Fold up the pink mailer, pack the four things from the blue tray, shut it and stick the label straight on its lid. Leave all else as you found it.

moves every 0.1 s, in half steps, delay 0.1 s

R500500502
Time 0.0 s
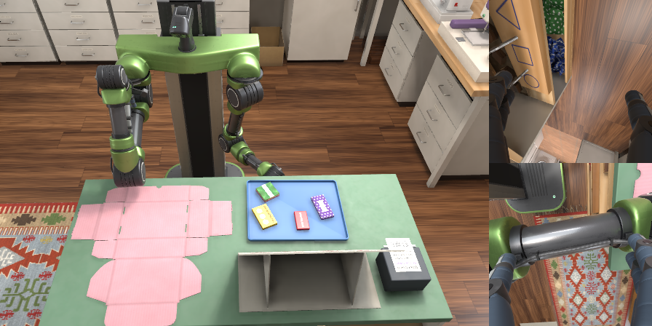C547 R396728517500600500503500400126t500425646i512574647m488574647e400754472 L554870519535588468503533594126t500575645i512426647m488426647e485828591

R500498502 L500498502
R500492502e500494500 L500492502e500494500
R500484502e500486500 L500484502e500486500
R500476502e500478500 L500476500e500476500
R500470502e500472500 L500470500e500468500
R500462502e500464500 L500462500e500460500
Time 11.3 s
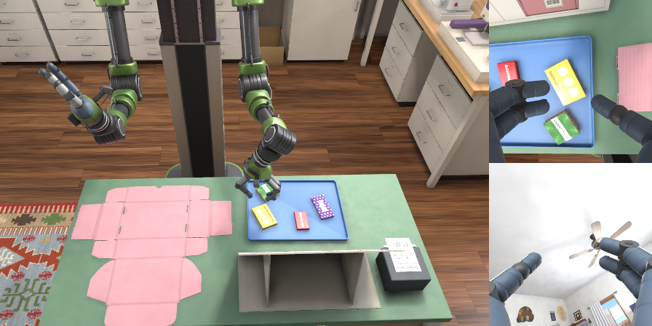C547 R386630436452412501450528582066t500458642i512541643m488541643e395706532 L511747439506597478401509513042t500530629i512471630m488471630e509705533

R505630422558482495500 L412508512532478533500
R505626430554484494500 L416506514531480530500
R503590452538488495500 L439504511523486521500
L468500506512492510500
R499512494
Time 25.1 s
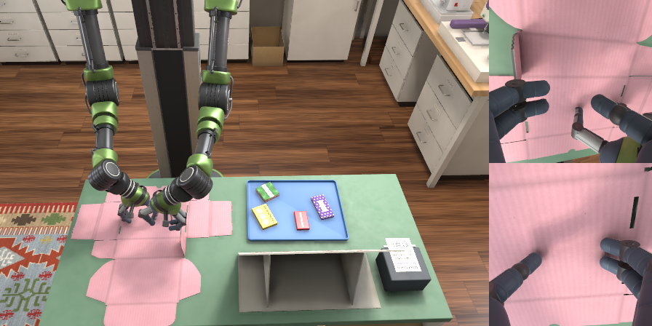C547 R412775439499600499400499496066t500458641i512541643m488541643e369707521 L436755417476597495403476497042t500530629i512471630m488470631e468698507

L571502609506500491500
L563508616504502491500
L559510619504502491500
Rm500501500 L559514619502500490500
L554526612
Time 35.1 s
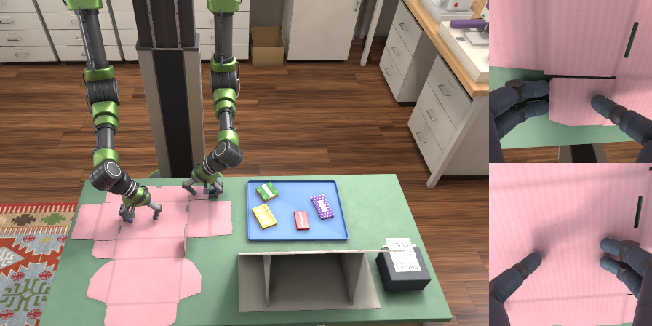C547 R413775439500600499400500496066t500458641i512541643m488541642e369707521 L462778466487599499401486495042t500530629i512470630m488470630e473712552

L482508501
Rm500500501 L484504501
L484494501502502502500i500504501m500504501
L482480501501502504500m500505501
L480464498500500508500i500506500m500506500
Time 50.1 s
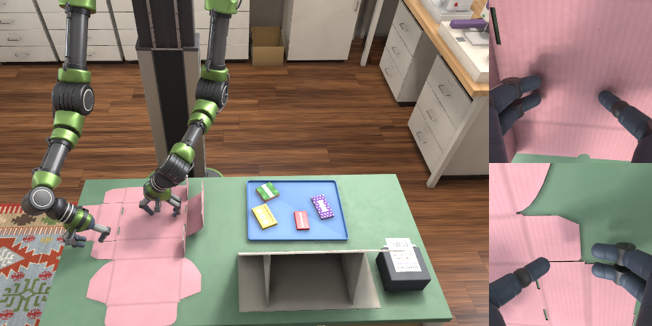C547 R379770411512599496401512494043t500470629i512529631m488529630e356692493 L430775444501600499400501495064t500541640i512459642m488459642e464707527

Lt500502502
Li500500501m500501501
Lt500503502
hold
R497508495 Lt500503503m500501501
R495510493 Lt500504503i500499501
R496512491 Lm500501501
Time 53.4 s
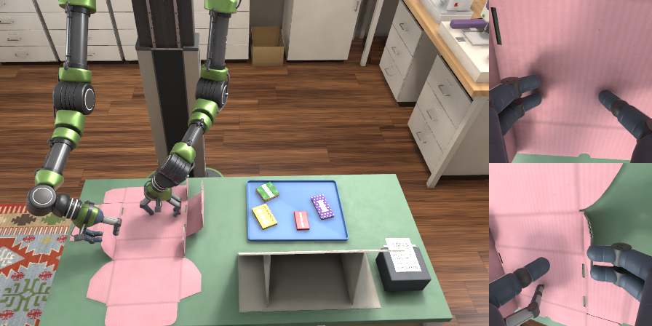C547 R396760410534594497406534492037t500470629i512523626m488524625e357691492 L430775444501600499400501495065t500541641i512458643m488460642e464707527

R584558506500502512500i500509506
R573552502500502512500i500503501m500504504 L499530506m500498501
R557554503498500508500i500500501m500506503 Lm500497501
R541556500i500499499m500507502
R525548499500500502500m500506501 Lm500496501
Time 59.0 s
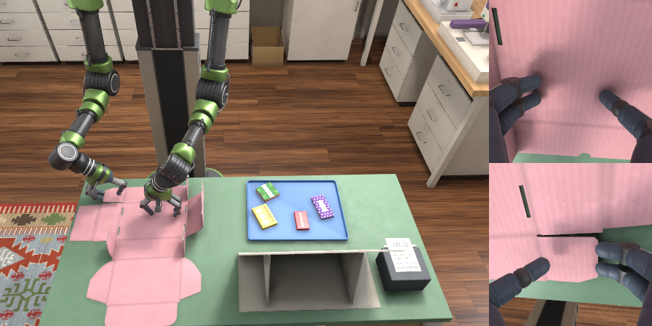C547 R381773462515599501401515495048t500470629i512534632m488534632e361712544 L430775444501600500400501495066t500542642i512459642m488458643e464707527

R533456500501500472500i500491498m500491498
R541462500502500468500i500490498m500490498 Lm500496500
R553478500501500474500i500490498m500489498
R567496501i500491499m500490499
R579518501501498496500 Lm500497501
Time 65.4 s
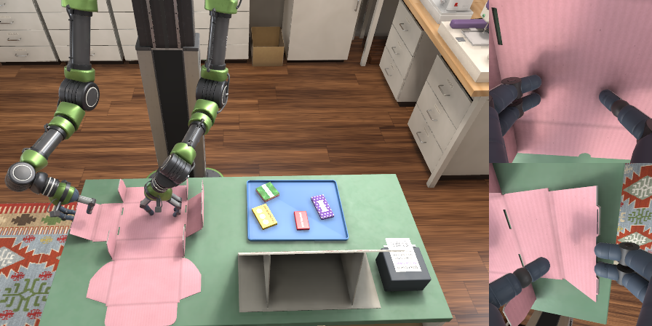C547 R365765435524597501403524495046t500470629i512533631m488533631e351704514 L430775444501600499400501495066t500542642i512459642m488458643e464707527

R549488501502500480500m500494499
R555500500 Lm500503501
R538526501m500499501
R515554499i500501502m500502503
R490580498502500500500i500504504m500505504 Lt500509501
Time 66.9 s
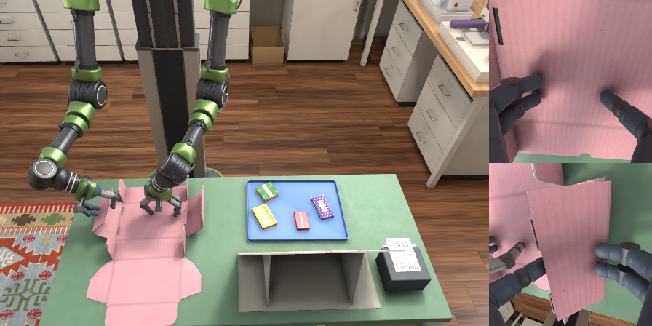C547 R388759436531595502405531495046t500470629i512533631m488532631e357706519 L430775444501600499400501495066t500543641i512459642m488459643e464707527

R569488503500500508500i500495500 Lt500508501
R535494501502500500500i500495500 Lt500508502
R498490500501500494500
R454474497501500486500t500503499i500496500m500498501 Lt500507502
R423454495501500482500m500501501
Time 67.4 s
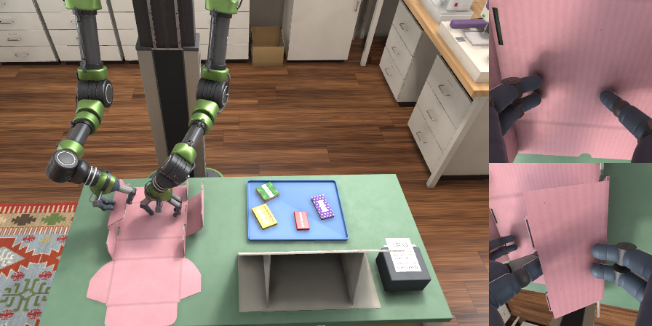C547 R399754437526596502404526495043t500468630i512529630m488528630e361707521 L430775444501600499400501495066t500543641i512459642m488459642e464707527

R409438499501500482500t500501500m500502501
R416436512501498486500t500499500i500501500
R450460547502498490500i500502500
R487490587502500492500m500501500 Lm500503501
R517518613503500493500
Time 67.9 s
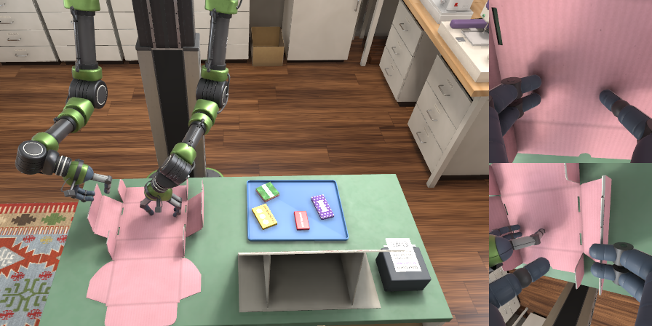C547 R385742439537593501407537494042t500469629i512528630m488529631e356707521 L430775444500600500400500495066t500542641i512459642m488458642e464707527

R532532622502500492500i500501500
R542542618502500490500
R550550613502500490500 Lt500507502
R554554610502498490500
R551554604502498492500
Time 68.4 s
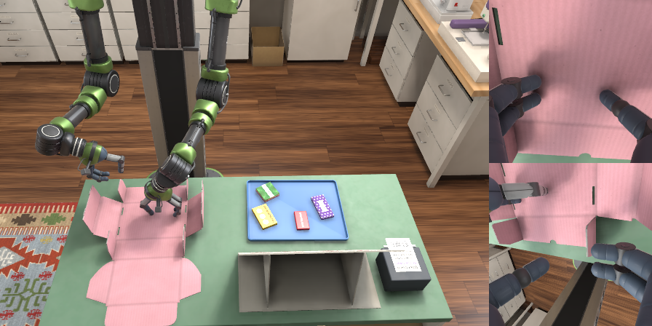C547 R392747464543590502410543495043t500469629i512529630m488529631e361712546 L430775444501600499400501495066t500542642i512459642m488459643e464707527

R533540572501500494500
R514524535
R498510508502500498500 Lm500504501
hold
hold
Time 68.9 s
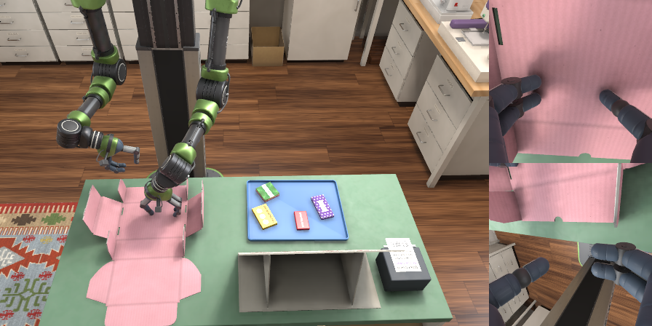C547 R400753479546589502412547495043t500469629i512529630m488529631e364712561 L430775444500600499400500495066t500542642i512459642m488459643e464707527

R496534499
R498562500
R498576498
R496568491 Lt500507501m500504500
R496538479
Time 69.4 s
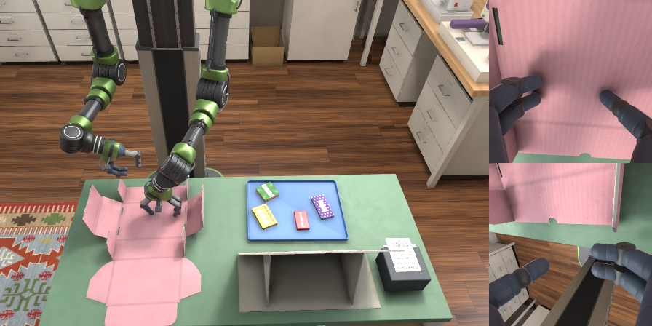C547 R400760479547588503412547495043t500469629i512529630m488529631e364712561 L430775444501600499400501495066t500542642i512459642m488459643e464707527

R496508467
R498484457
R500474449i500501501
R499472441
R500476437i500503502 Lt500506501
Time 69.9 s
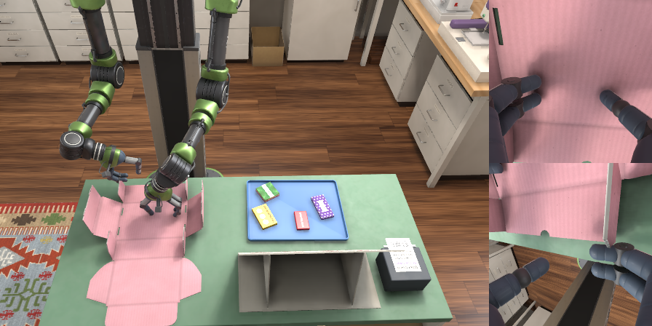C547 R400762474546589503411546496042t500469629i512527629m488529631e363712555 L430775444501600499400501494066t500543641i512459642m488459642e464707527

R499482433 Lt500506502
R499490431i500505503
R499498431i500506503 Lt500505502
R501506431i500507504
R500514435i500508504
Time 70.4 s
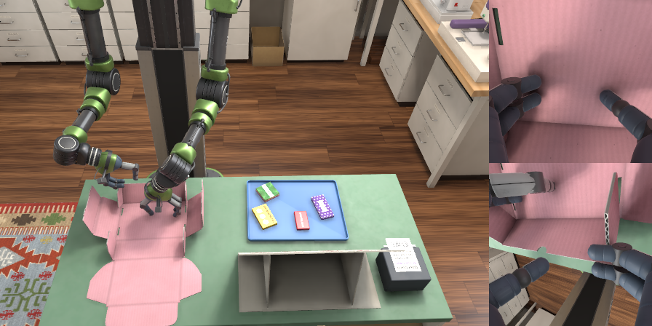C547 R401756461546589502411546496042t500469629i512526629m488529631e361712544 L430775444501600499400500494066t500543642i512459642m488459642e464707527

R500520437i500508504
R498526445i500508503
R498528455i500508503
R499524473
R499518494
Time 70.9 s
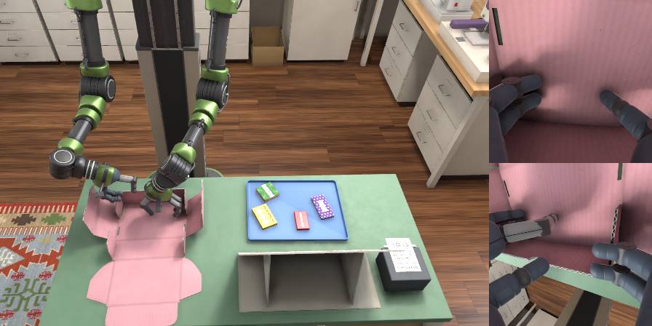C547 R402758449546589503411546495043t500469629i512531632m488527629e360710531 L430775444500600499400500494066t500542642i512459642m488459642e464707527

R498508522i500505502m500504503
R495500546m500505503
R494494572m500505503
R492492584i500506502
R490486582m500500499 Lt500505501
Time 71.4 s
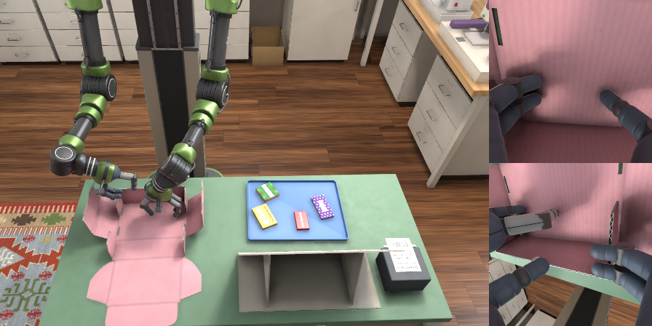C547 R402757452545589502411545494043t500469629i512529630m488530631e361711536 L430775444500600499400500494066t500542642i512459642m488459642e464707527

R487478567m500498499 Lm500503501
R481460527499500496500
R474450485493500497500i500497499 Lt500504502
R467454437484500497500i500495498
R466470402478500498500
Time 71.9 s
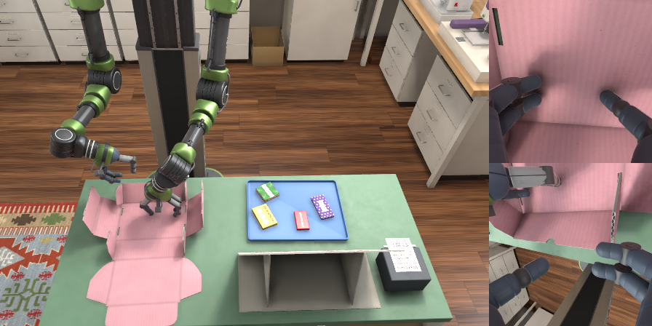C547 R399749464547588501412547494046t500469629i512534632m488530631e362712548 L430775444501600499400501494066t500543641i512459642m488459643e464707527

R472486379474500499500
R483500368473500501500
R495508367473500501500
R501512366474500499500
R505514367474500499500
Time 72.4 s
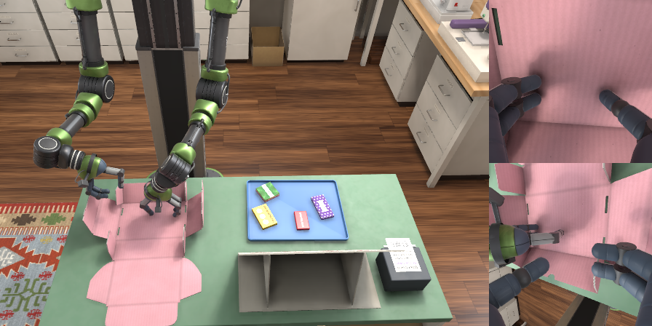C547 R396745440548586485412546486044t500469629i512530631m488530631e359710531 L430775444501600499400501494065t500542642i512459642m488459643e464707527

R509516367474500499500
R515522368475500501500
R521530370475500501500
R530538373478500500500
R534542384480500500500
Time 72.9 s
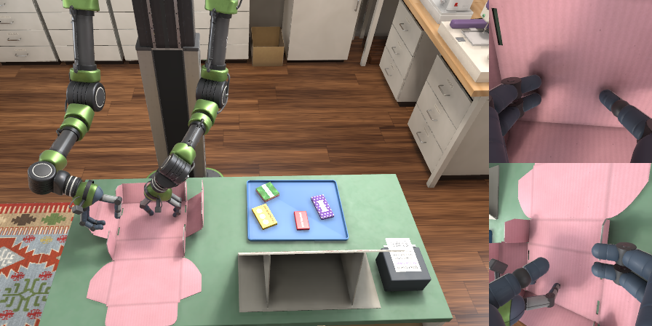C547 R399747412549582469413544477044t500469629i512530631m488530631e357702509 L430775444501600499400501494066t500542642i512459642m488459643e464707527

R526534419485500501500
R512522458
hold
hold
hold
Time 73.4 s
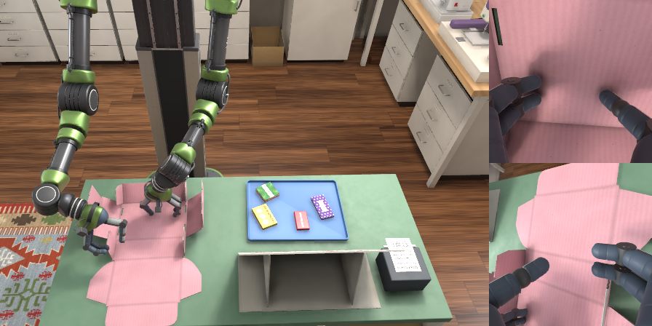C547 R404752396549578462413541473044t500469629i512530631m488530631e359694495 L430775444501600499400501494066t500542642i512459642m488459643e464707527

R499534494
R500560490
R500578488500498500500
R500574492
R499546506
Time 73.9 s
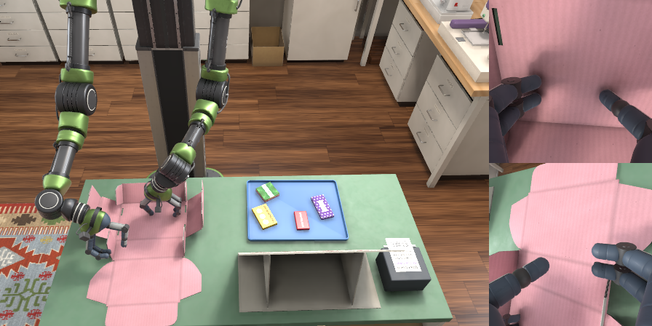C547 R405759396549578462413541473044t500469629i512530631m488530631e359690490 L430775444501600499400501494066t500542642i512459642m488459643e464707527

R497516524 Lm500504500
R497490536
R496476542
R495472546
R494476552502500498500m500499499
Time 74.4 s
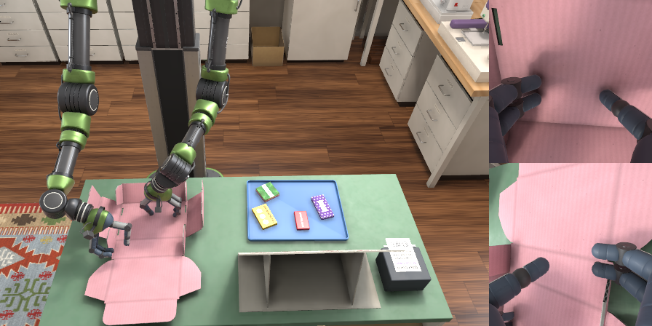C547 R405761400549578461413541472044t500469629i512530631m488530631e359694496 L430775444500600499400500495066t500542642i512459642m488459642e464707527

R495482558 Lm500504501
R495490560
R494498562
R492504562
R492512562
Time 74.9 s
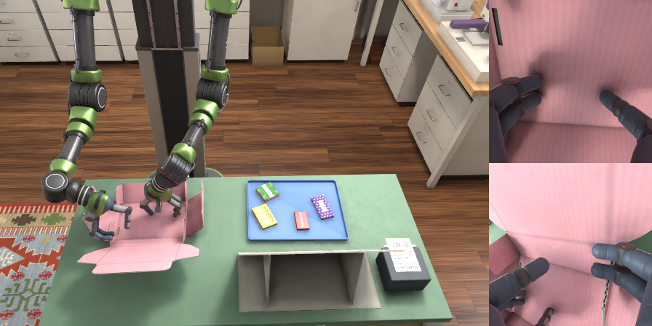C547 R404755411549578462413540471043t500469629i512530631m488528630e359703511 L430775444501600499400501495066t500542642i512459642m488459643e464707527

R493518560
R493524556m500502501
R494528550m500503502
R494532540
R495534527m500504502
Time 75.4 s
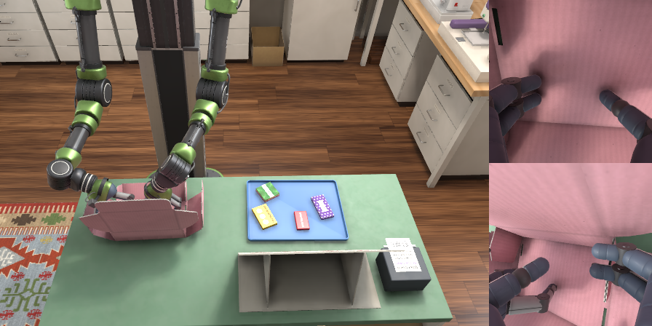C547 R404756424549578462413540472042t500469629i512530631m488527629e360708524 L430775444501600499400501495066t500542642i512459642m488459643e464707527

R495528515m500504502
Rm500505503 Lt500504501
Rm500507504
Rm500508504
Rm500509505
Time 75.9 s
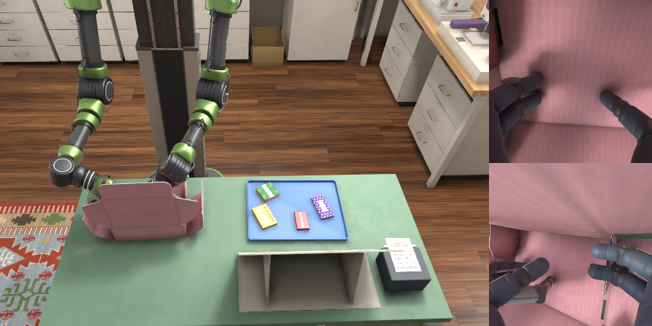C547 R403758427548579461413539471042t500469629i512530631m488526628e360709528 L430775444501600499400501495066t500543641i512459642m488459643e464707527

Rm500510505 Lt500503502
Lt500502501i500501499m500503499
Rm500511505 L500508508t500491489i500509488m500510488
Rm500511506 L502474511501498494500t500489495i500504499m500505499
Rm500512506 L502434511501498496500t500482495i500510498m500509498
R499522504m500514506 L503402507500498500500t500478491i500515495m500515495
Rm500515506 L510406514500498510500t500481490i500517492m500517492
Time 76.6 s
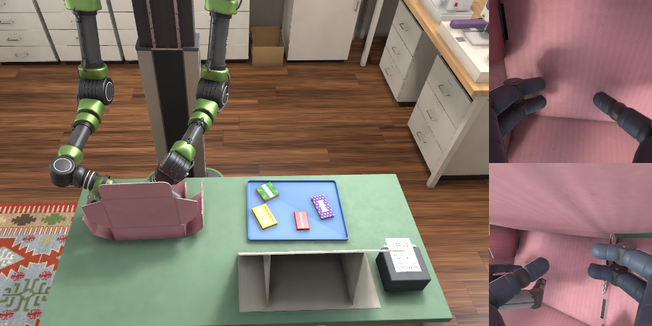C547 R403758427548579462412539472042t500469629i512530631m488525629e360709528 L431771446502600500400502494047t500531635i512466638m488467639e464708529

Rm500515506 L516420523499500524500t500507497i500496494m500495494
Rm500515506 L522432533499500535500t500511500i500494497m500494497
Rm500516506 L525438537498500542500t500509502i500495499m500495499
L525442539498500544500t500506501i500497500m500497500
Rm500517506 L525446541498500544500
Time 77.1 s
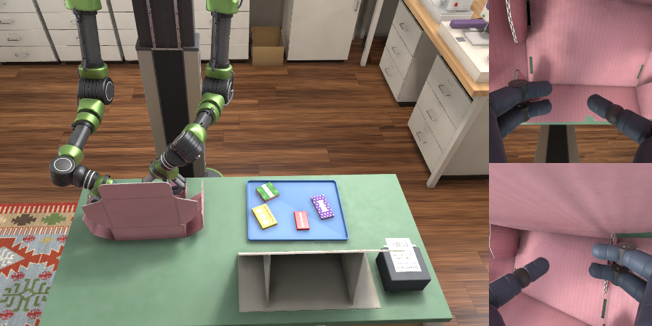C547 R403758427548579462412539472042t500469629i512530631m488527630e360709528 L434753451484599498401484493036t500527629i512473630m488473631e469710537

L518462552499500538500
Rm500517505 L513490572500500533500t500501500
Rm500518505 L505518578501500525500
L502540574501500518500
L499552547500500512500
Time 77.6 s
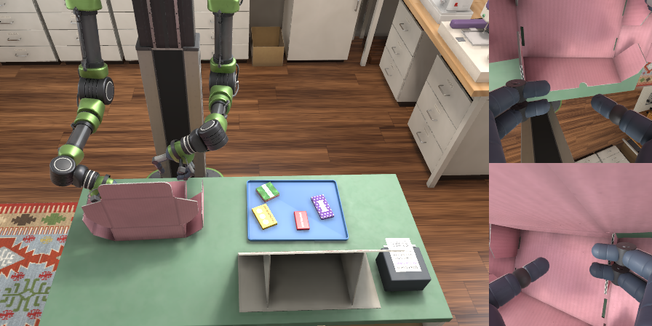C547 R403757427548579462412539472043t500469629i512530631m488528630e360709528 L438746464458591496410458494042t500530630i512471630m488471631e472712552

Rm500518505 L499560518
L497550485
L497534461
Rm500518505 L498518445
Rm500519505 L499512441
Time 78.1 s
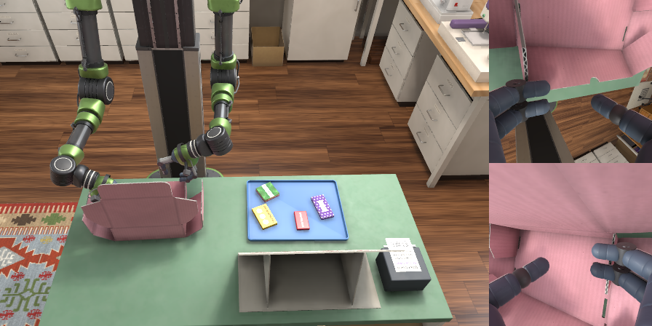C547 R403757427548579462412539472043t500469629i512530631m488528630e360709528 L438755467453588496412453494042t500530630i512471630m488471631e472712556

L500514439i500498501
L500518439i500496502
L499520441i500495503
L498520445i500494503
Rm500519505 L498516459i500494503
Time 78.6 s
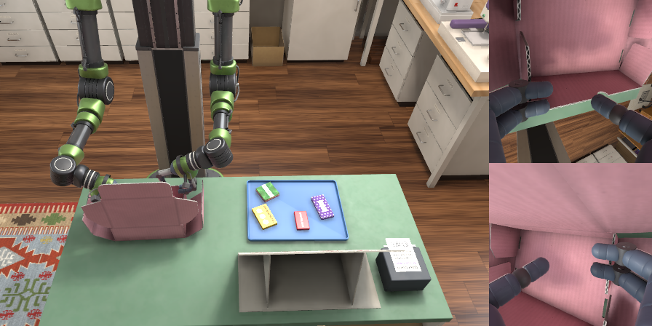C547 R403757427548579461412539471043t500469629i512530631m488528631e360709528 L439756456453588496412453494040t500530630i512474629m488471631e472711544

L499514475i500496502
Rm500520505 Li500499500m500497501
Li500501499
Lm500496502
L496508497m500495502
L495506493492502500500
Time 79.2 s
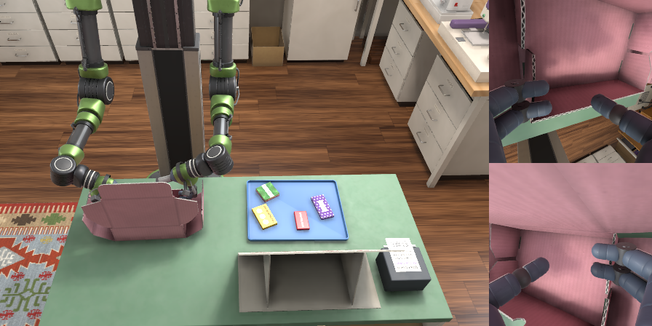C547 R403757427548579461412539472043t500469629i512530631m488529631e360709528 L439758450453588496412453494041t500530630i512470631m488473629e472711539

L495506485478502500500m500494503
L494506478470502498500m500494503
L495506475468502498500
Rm500521505 L495510473476502499500
L495514471m500495502
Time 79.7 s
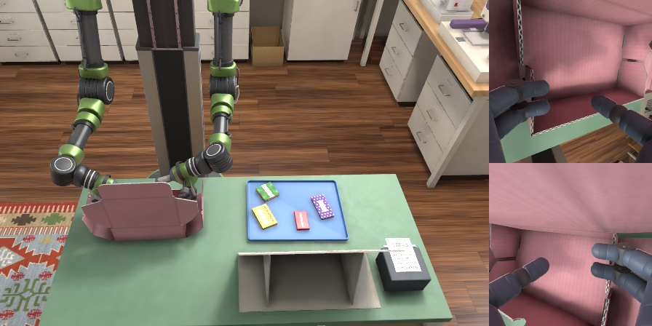C547 R403757427548579461412539472043t500469629i512530631m488529631e360709528 L439757447454587484411454501042t500530630i512470631m488471630e472711541

L496518469
R496526501 L496520469
L496526477
Rm500521506 L496528489
L496526499
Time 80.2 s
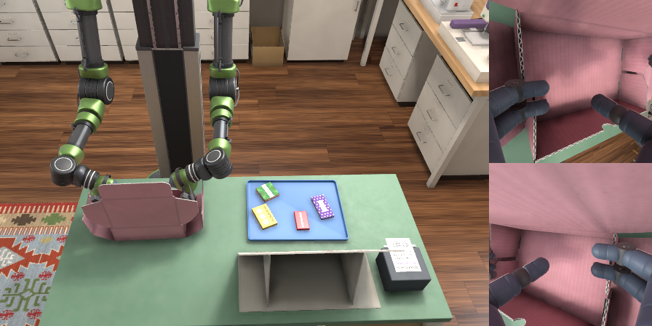C547 R403757427548579462412539472043t500469629i512530631m488529631e360709528 L439760440454586479411454505043t500530630i512470631m488471630e472710537

hold
Lm500493504
L495518505
Lm500491505
Lm500490505
R500518500 Lm500489506
R508506502 Lm500488506
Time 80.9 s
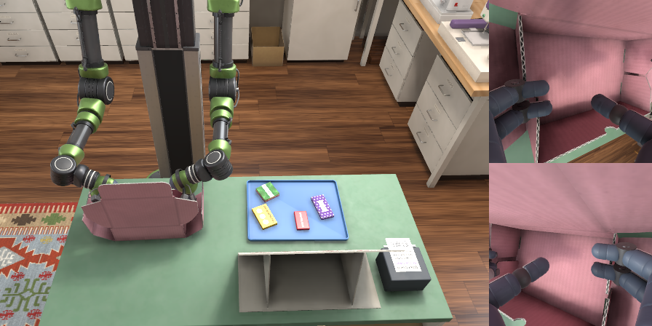C547 R403757427548579461412539472043t500469629i512530631m488529631e360709528 L439760440455587478411455505041t500530630i512470631m488474629e472710536

R510484502m500520505
R506462501 Lm500487506
R488452512509500498500m500510501
R461454531522502504500m500495498 Lm500487505
R439464551535504509500m500485495
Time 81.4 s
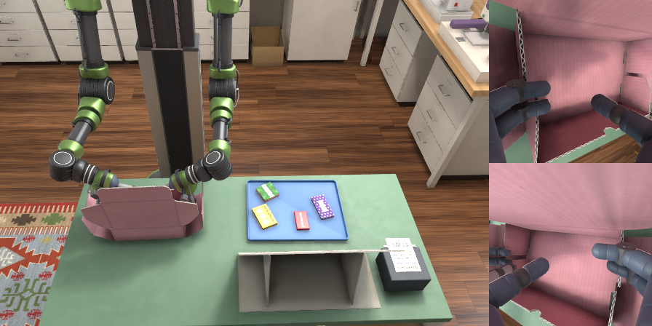C547 R404750429548580464413541473053t500469629i512530631m488547636e361710530 L439760439455587478411455505041t500530630i512472630m488472631e472710536

R429470560540504512500m500484495
R424472557540504514500 Lm500488504
R417476549538504515500
R406482535533504519500 Li500498501m500487504
R390490520525504519500m500499500
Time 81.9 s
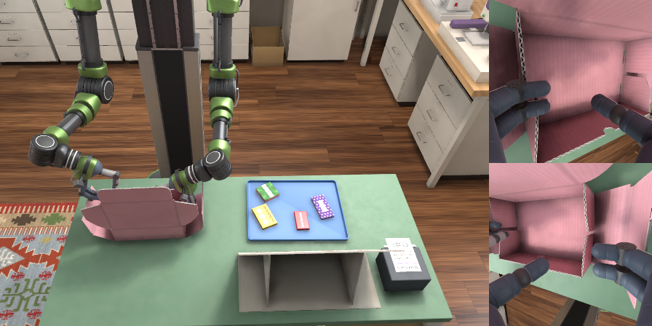C547 R389744441539591485408538487044t500469629i512530631m488530631e359710532 L439760439455587478411455505042t500530630i512471630m488471631e472710536

R380496510519506520500
R373498502511512518500
R372498500504518519500
R371500502500522520500 Li500498502m500487504
R398502501499518516500 Lm500487503
